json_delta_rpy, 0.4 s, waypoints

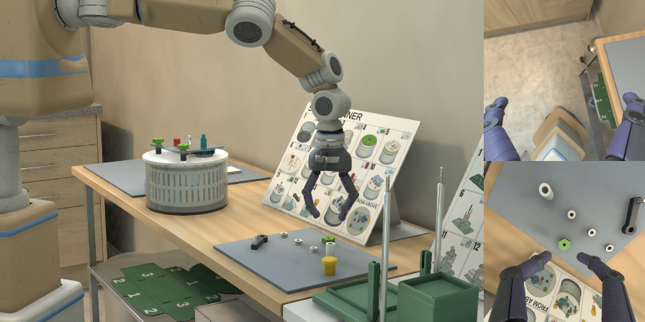R 226 -694 78, 0 0 -100, 3 100 0, 40, tips 0 -29 146, 0 28 147. L 419 272 251, 34 31 -89, 67 -74 0, 126, tips 0 95 133, 0 -94 134. Base. Camera -1197 -1069 500, 91 37 -21, 37 -93 -1

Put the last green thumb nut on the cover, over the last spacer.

{"right": {"position": {"x": -0.5, "y": -0.4, "z": -54.8}, "rotation": {"roll": 0.1, "pitch": 0.1, "yaw": -0.8}, "thumb": {"thumb_x": 0.0, "thumb_y": -0.1, "thumb_z": 0.0}, "index": {"index_x": 0.0, "index_y": 0.5, "index_z": 0.0}}, "left": {"position": {"x": 0.1, "y": 0.0, "z": 0.0}, "index": {"index_x": 0.0, "index_y": -1.1, "index_z": -0.6}}}
